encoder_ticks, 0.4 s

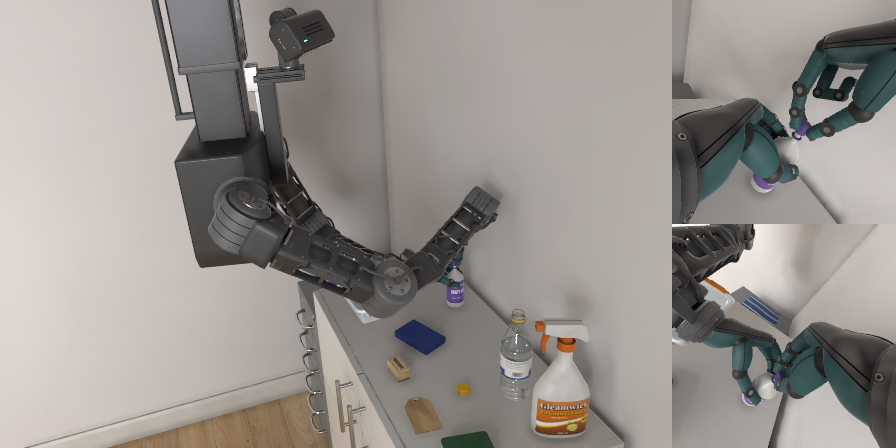R joints 56 10 -56 73 79 -81 -56, 530 56 140, 0 -1 -100, -25 97 -2, 5, tips 14 34 124, 24 54 125, 6 55 125, -10 43 56. L joints 17 15 -60 100 -46 -88 156, 533 56 80, 86 -23 -46, -26 -97 0, 38, tips 15 -18 124, 21 -70 125, 4 -72 125, -12 -71 121. Torso joints 460. Base. Camera 231 -1313 955, 0 90 -44, 100 -4 -9
2682,2163,1416,2876,2944,1123,1410,5,14,34,124,24,54,125,6,55,125,-10,43,56,2244,2215,1365,3182,1525,1045,3827,38,15,-18,124,21,-70,125,4,-72,125,-12,-71,121,460,0,0,2048

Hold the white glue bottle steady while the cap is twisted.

2617,2225,1413,3038,2760,1240,1781,0,15,47,120,22,48,123,6,48,122,-10,43,56,2243,2217,1365,3184,1524,1045,3827,23,16,-31,122,21,-61,124,4,-69,124,-12,-70,121,460,0,0,2048
